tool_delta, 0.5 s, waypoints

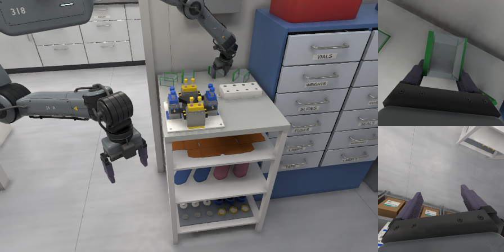R -183 547 539, 0 100 0, 79 0 62, 94. L 170 658 1419, -18 91 38, 91 0 41, 73. Base. Camera 679, -1 59 81, 100 1 0

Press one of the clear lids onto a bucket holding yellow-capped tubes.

R499501500 L513496451499500501490 B500500500
